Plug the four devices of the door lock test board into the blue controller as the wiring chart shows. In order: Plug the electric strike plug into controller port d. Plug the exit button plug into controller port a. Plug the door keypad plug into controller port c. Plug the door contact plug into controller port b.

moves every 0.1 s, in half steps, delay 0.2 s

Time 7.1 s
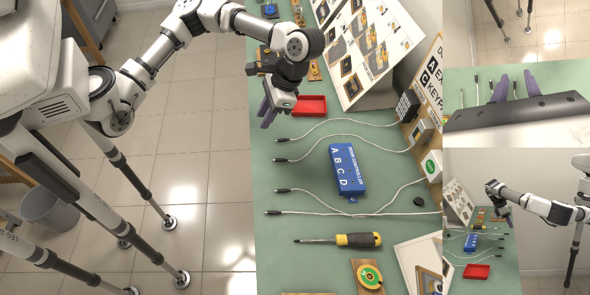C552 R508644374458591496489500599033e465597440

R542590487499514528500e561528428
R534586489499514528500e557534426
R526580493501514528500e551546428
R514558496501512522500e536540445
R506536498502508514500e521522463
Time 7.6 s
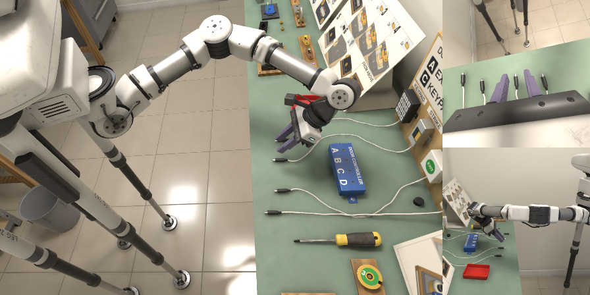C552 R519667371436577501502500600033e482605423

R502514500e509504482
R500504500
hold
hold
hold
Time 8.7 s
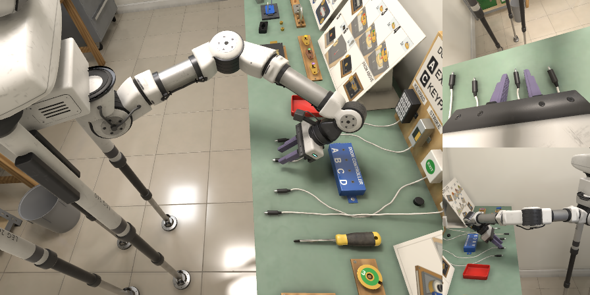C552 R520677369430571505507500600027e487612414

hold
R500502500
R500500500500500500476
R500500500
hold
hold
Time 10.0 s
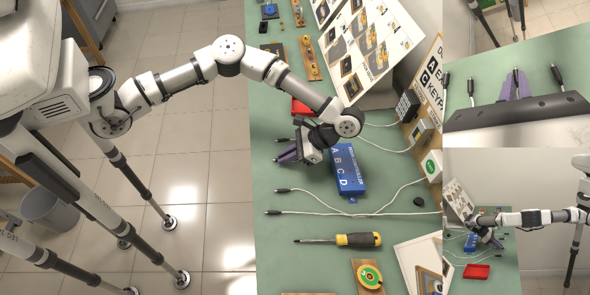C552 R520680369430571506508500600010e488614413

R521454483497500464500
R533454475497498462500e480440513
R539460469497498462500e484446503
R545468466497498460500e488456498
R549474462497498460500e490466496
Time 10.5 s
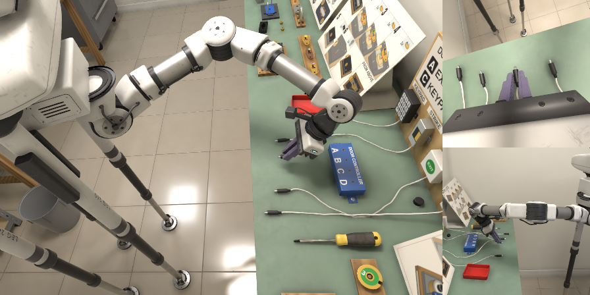C552 R524670365450586503507500600010e483602418

R551476460497498460500e494476496
R551480460497500460500e498494500
R551486462497500460500e498498502
R549490464495498460500
R547492466497498460500
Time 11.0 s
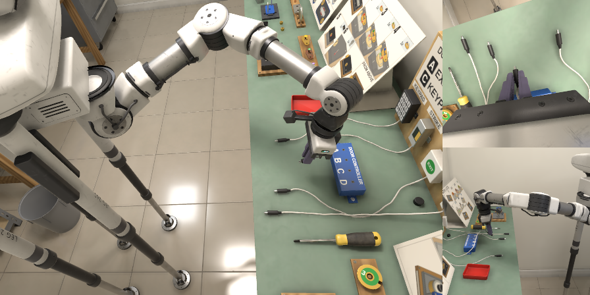C552 R537663355484599501505499600011e481595417

R543496469497500460500e500508506
R541500473497500460500e498512512
R537502479497498460500e494500512
R531502483497498460500e494496510
R527504485497500460500e497518518
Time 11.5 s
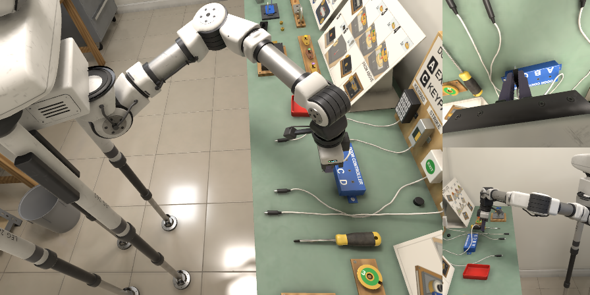C552 R549662347520598499504500600011e481595418

R524506491499500460500e497520518
R520506493499498460500
R514506494499498462500
R512506496497498464500
R508506500499500472500
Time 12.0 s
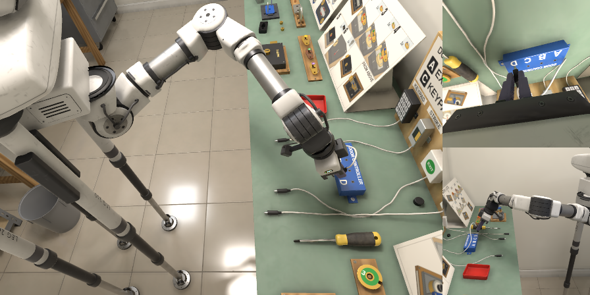C552 R556663343554584499503500600011e480597421

R504504500499500482500
R502502500500500492500
hold
hold
hold
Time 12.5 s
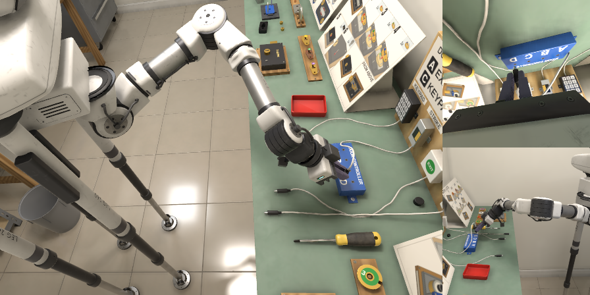C552 R558664343571571498502500600011e479598423

R500498500
hold
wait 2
R504510498
R508520496498498498500
R514520496
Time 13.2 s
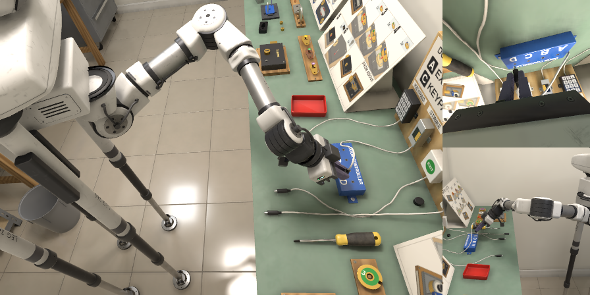C552 R558664343570571499502500600011e479598423

R520512499
R522506501
R524504501
R518502499
R510500498
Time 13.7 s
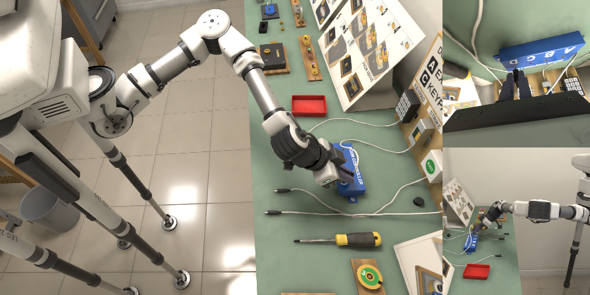C552 R562667343571570499501501600011e481601421

R504504500
R502510500
R500516500
R500522500
R500526500
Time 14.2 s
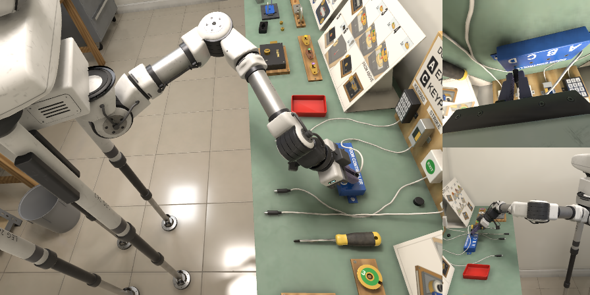C552 R565668342571570499501501600011e482602420

R500526500
R500526500
hold
hold
R500508500
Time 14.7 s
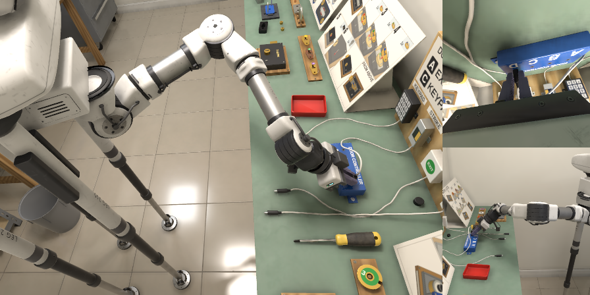C552 R565671342572569499501501600011e483604420

R500500500
R500498500
hold
hold
R500500500500500500513
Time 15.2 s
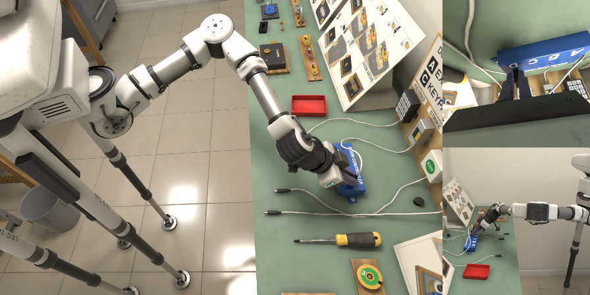C552 R565671342571570499501501600011e482603420

hold
R500502500
hold
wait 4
R490496502500500508500
R480492501499500518500
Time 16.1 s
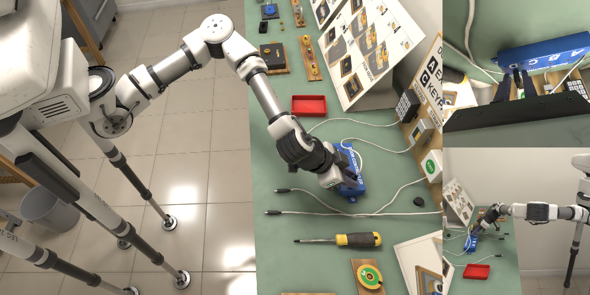C552 R565671342571570499501501600024e482603420

R470488501501500528500
R464488501501500536500
R458486499501500540500
R456486500501500540504
R454488498501500540500
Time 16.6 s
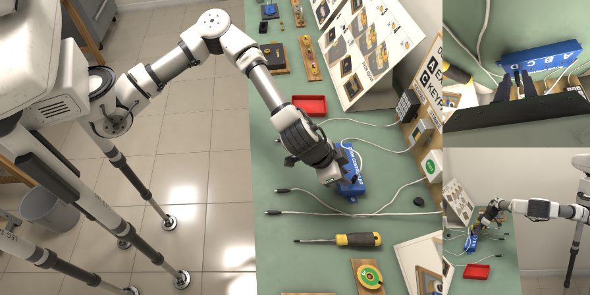C552 R559669343557582499501501600024e481599420

R454488500501500540507
R452490500503500542500
R450492500501500542500
R450494500501500540500
R450496500501500540500
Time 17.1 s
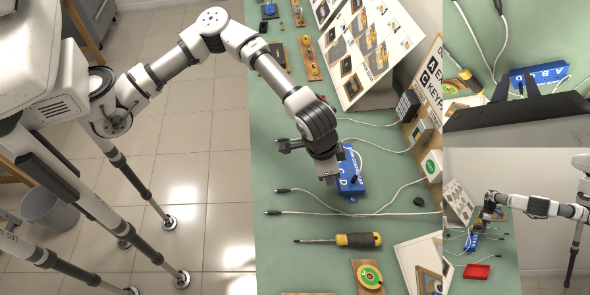C552 R547666343524597499501501600031e482598418

R450498500503500540500
R450500500503500540503
R450502500501500540500
R452506500501500540500
R456510500501500540500
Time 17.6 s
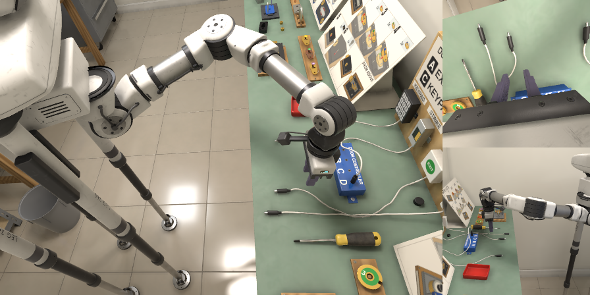C552 R534665342487599500501500600031e485601414

R458512499501500540500
R464514499501500540500
R468518499503500540500e517532469
R476522501503500540500e515520463
R484522501501502536500e513512460
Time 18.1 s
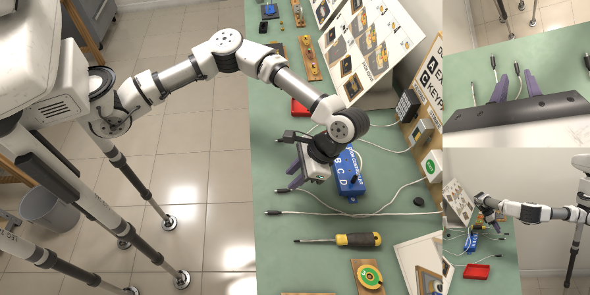C552 R522667342452588500501501600034e489610409

R492518500499500526500e511512468
R496512500499500516500e509508476
R498506500502500508500
R500502500
hold
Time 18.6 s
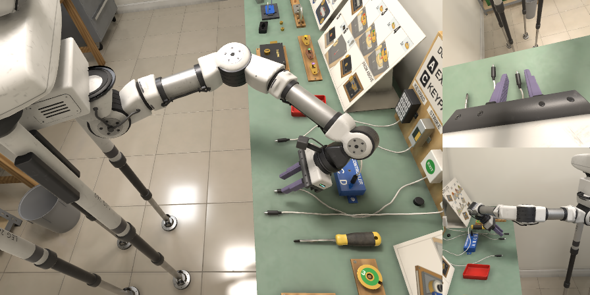C552 R518672342430572500501500600034e492614401

hold
hold
R500514500500500500490
R500526498
R500534498500502500500
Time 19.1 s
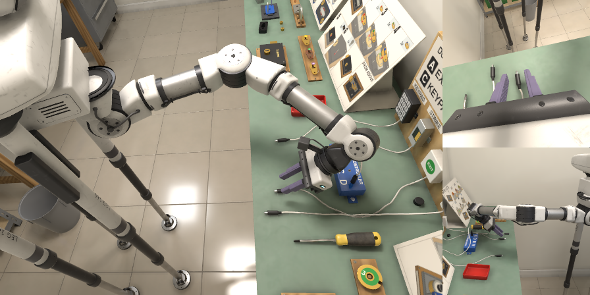C552 R518672342429571501501500600034e492614400

R500534500
R500526500
R500516500
hold
R500502500
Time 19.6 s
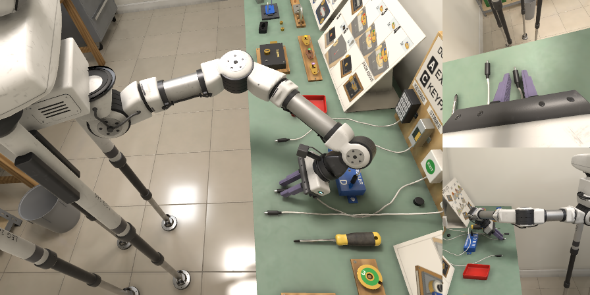C552 R518680342429571501502500600024e493618399

R500500500500500500476
hold
hold
hold
hold
hold
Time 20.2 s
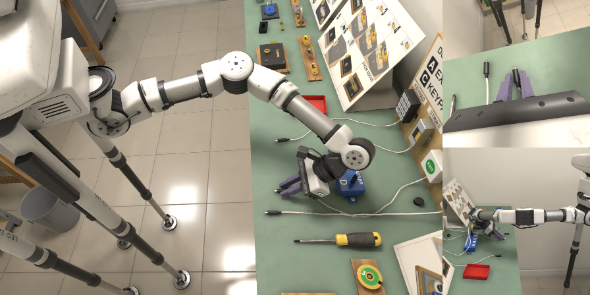C552 R518681342429571501502500600011e493619399

hold
hold
R502488502498500492500
R506474504499500482500
R514460510499500472500
R521452517499500466500e479430537
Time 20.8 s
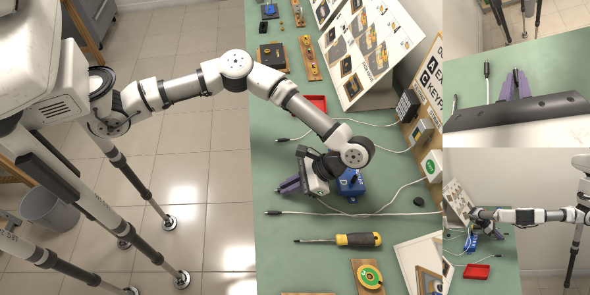C552 R518679343432573501502500600011e492618400

R533454527499500462500e475430539
R543458534499500460500
R549466538499500460500
R553470540499500460500
R555476540499500460500
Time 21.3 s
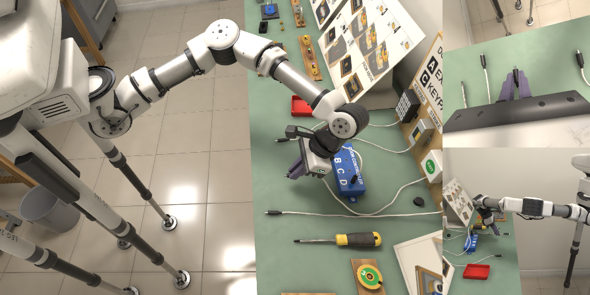C552 R526668349460591501502500600011e487602410

R555482540499500460500e472482543
R555486540497500460500e474498547
R553490538497500460500e472496545
R551492536499500460500
R547494532499500460500
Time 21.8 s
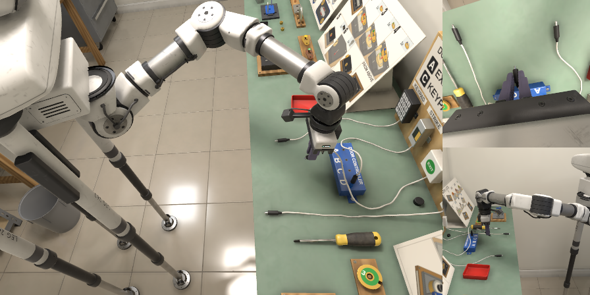C552 R541662360495600500502500600011e479595421

R543498528499500460500e474512543
R539500523499500460500e476522543
R533502517499500460500
R528504513499500460500
R524506511499500460500
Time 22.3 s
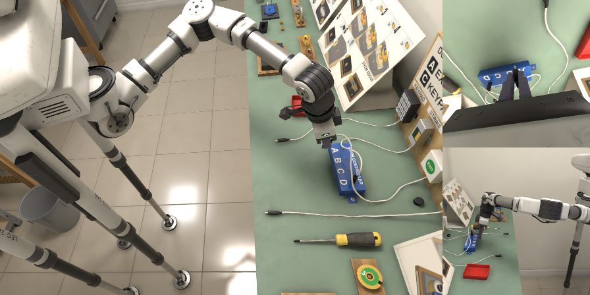C552 R552662367531595500502500600011e472596432

R522506509497500460500
R516506505497500462500
R510506502499500466500
R508504500499500474500
R506504498499500482500
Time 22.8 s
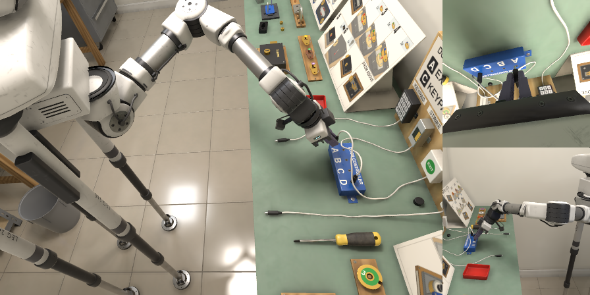C552 R558663369562578499501500600011e466596439

R502502500500500490500
R500500500
hold
hold
hold
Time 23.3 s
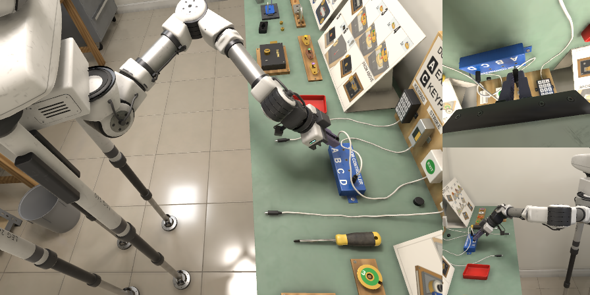C552 R559664369571571499502500600011e465599441

R504510502
R508520502500502500500
R514522500
R522514501500502500500
R526506499
R526502499
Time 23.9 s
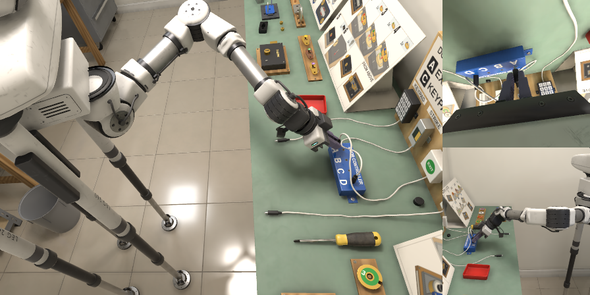C552 R561667370571571498502500600011e466601440

R518500499
R510502500
R504506500
R502512500
R500516500
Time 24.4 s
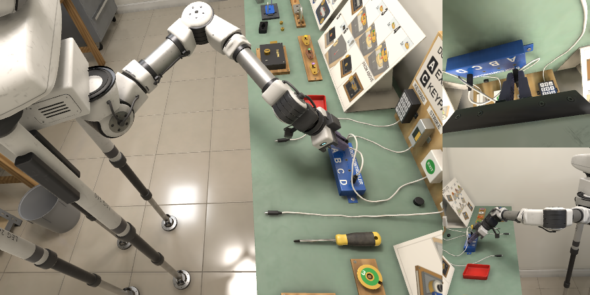C552 R566668370571571498503500600011e469602438

R500522500
R500524500
R500526500
R500526500
hold
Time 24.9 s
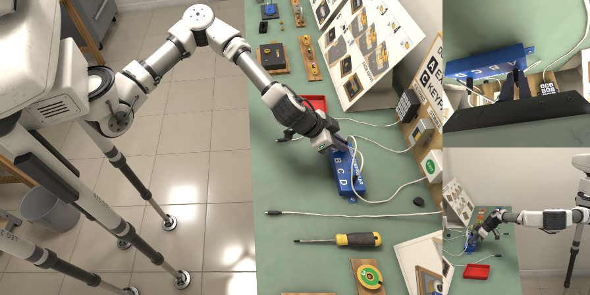C552 R566670370572569498503500600011e469604439

hold
R500508500500500504500
R500500500
R500498500
hold
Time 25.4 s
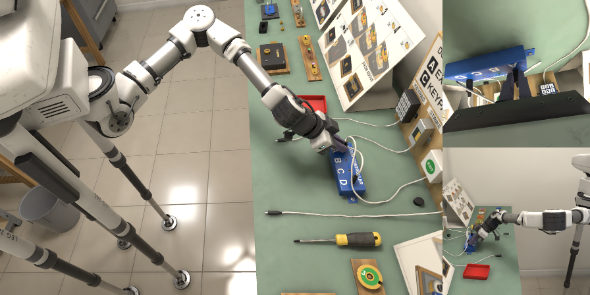C552 R566671370572570498503500600011e469605439

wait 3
R500496500
hold
hold
R498498500500500500514
hold
hold
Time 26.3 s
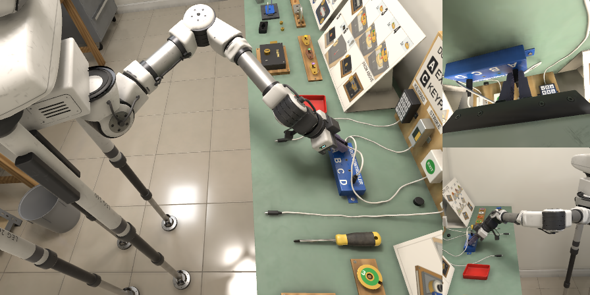C552 R566671370571571498503500600011e469604438

R498500500
hold
hold
hold
hold
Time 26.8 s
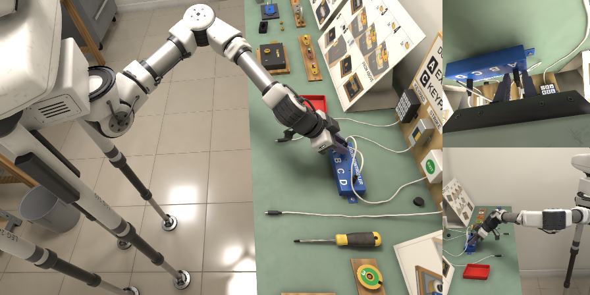C552 R566671370571571498503500600025e469604438

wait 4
R500502500
hold
hold
hold
R492496500500500508500
R482494501499500516500
R472488503501498526500
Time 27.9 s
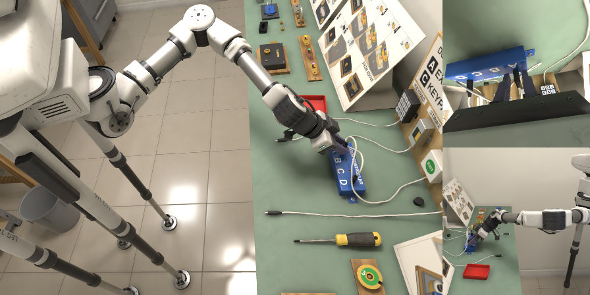C552 R566671370571571498503500600025e469604438

R464488505503498536500
R458486505503498540500
R458486507501498540503
R456488508501498540500
R456488510501500542506
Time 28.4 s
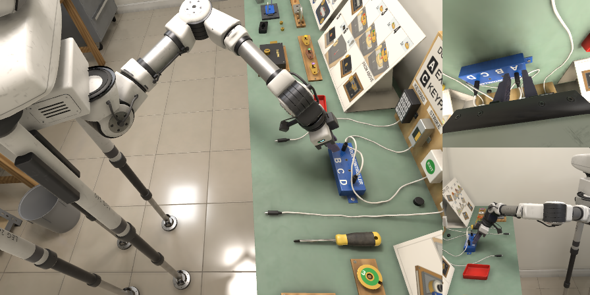C552 R558668370551586500502499600025e469597436

R456490512501500542500
R455492516501498540503
R453494518501498540500
R455496522501498540500
R455498524501498540500
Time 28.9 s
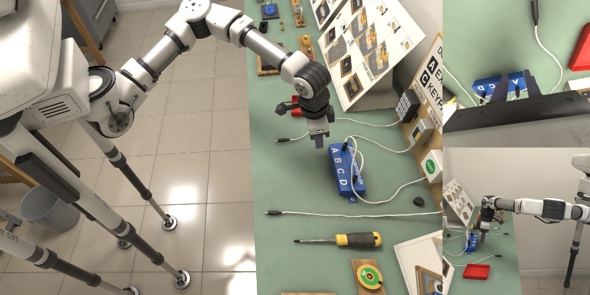C552 R546665373517599500501500600033e470595434

R455502526501498542500
R457504527501498542500
R459506527501498540500
R463508527501498540500
R465512527501498540500
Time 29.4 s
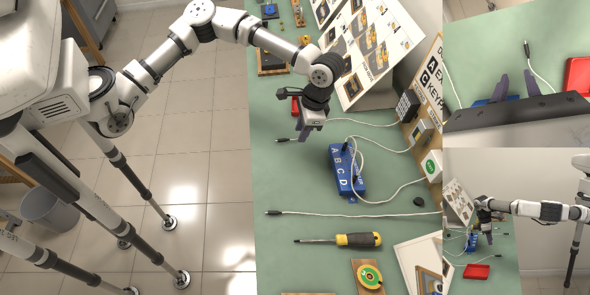C552 R534665379479598500499500600033e473598432

R469516525499498540500
R475518523499498540500
R481522515501500538500e529532469
R486524512501500536500e529520461
R492518506499500528500e523518467
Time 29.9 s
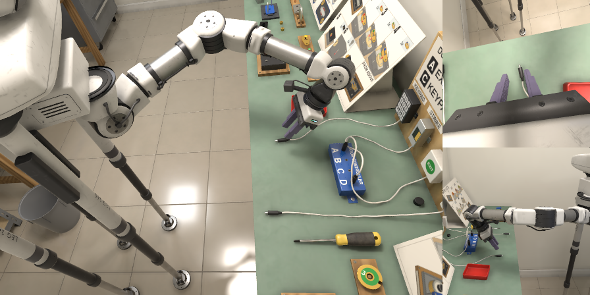C552 R525668386446584498497501600033e477607429

R498512504499498518500
hold
hold
hold
hold
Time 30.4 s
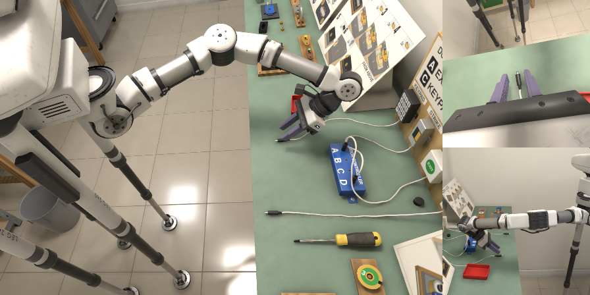C552 R524672388429571497496500600033e483612422

hold
R500514500500502500491
R502526500
R502534500
R502532500
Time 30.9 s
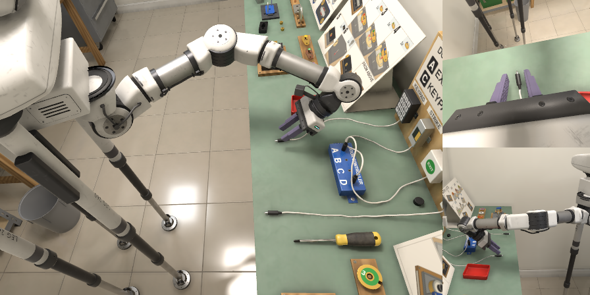C552 R523674388429571498497500600033e483612422

R500524498
R500514498
R500506500
R500502502
R500500502500500500476
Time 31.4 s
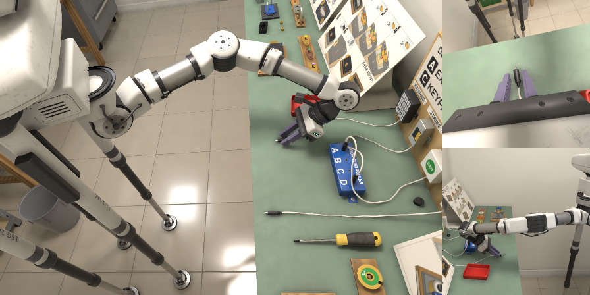C552 R524680388429571498497500600024e484616422

R500500500
hold
hold
hold
hold
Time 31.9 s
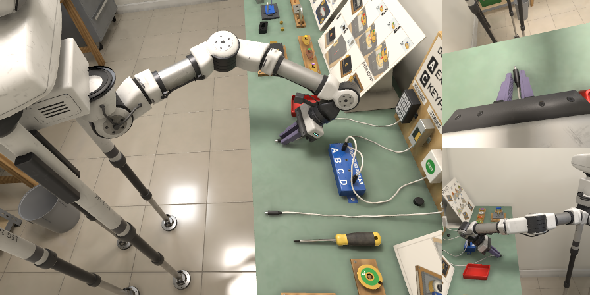C552 R524680388429571498497500600012e484616422

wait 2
R500488498500500492500
R504474496501500482500
R510460486501500472500
R519452475501500466500
R529454463499502462500e480438509
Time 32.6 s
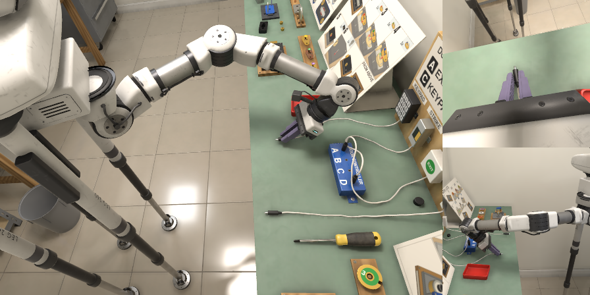C552 R524677387436577498497500600011e482613424

R536460457499502460500
R540466451501502460500
R542472447501500460500
R546478446499500460500
R546482446499502460500
